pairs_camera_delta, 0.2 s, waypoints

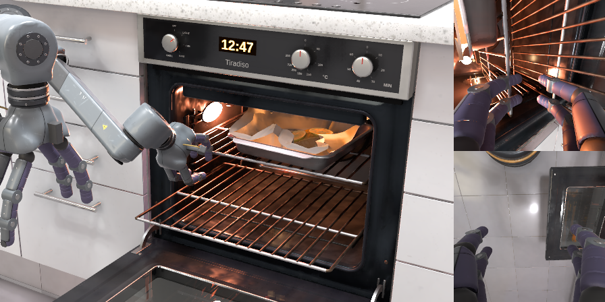R -297 95 1050, -1 94 34, 49 -29 82, 151, tips 22 -87 176, 22 87 176, -22 87 176, -22 -87 176. L -76 33 1693, 38 34 86, -31 92 -23, 30, tips 22 26 176, 22 -23 175, -22 -23 175, -22 26 176. Camera 1234, 1 -94 -34

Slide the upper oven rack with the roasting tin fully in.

R: position x=+0 y=+0 z=+1 rotation rx=+0.0 ry=+0.0 rz=+0.0 | L: position x=-31 y=+29 z=-52 rotation rx=-1.1 ry=-0.3 rz=+0.6 grip=+11 thumb thumb_x=+0 thumb_y=+0 thumb_z=+0 index index_x=+0 index_y=-8 index_z=+3 middle middle_x=+0 middle_y=-8 middle_z=+2 ring ring_x=+0 ring_y=+0 ring_z=+0
